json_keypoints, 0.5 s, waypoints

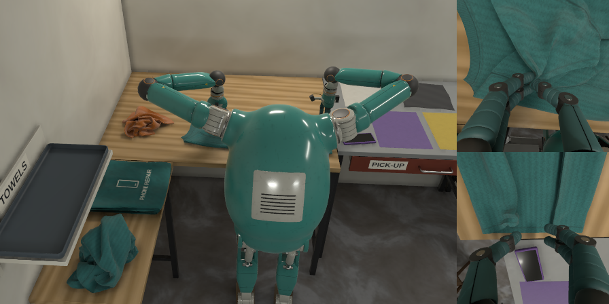R 393 -221 892, -1 1 -100, 100 4 -1, 36, tips 0 -27 146, 12 26 147, -12 26 146. L 368 268 866, 0 1 -100, 6 -100 -1, 0, tips 0 6 146, 12 -5 148, -12 -5 148. Base. Camera -1319 87 2074, 77 6 -63, 8 -100 0
{"right": {"points": [394.2, -221.5, 1012.4, 364.8, -221.9, 892.8, 420.9, -219.6, 892.1], "thumb": [0.0, -27.2, 145.5], "index": [11.5, 26.2, 146.6], "middle": [-11.5, 25.9, 146.5]}, "left": {"points": [367.1, 267.6, 986.0, 368.2, 258.3, 865.9, 367.0, 278.3, 866.0], "thumb": [0.0, 6.0, 146.4], "index": [11.5, -5.3, 147.6], "middle": [-11.5, -5.2, 147.8]}, "base": [0.0, 0.0, 0.000]}

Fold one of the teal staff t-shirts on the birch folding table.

{"right": {"points": [394.2, -221.4, 1012.4, 364.5, -221.8, 892.8, 421.0, -219.5, 892.1], "thumb": [0.0, -27.3, 145.5], "index": [11.5, 27.0, 146.6], "middle": [-11.5, 25.8, 146.5]}, "left": {"points": [353.7, 267.8, 968.2, 354.6, 258.5, 848.1, 353.9, 278.5, 848.3], "thumb": [0.0, -18.8, 131.0], "index": [11.5, 15.0, 136.3], "middle": [-11.5, 15.5, 136.5]}, "base": [-0.6, 0.0, 0.000]}
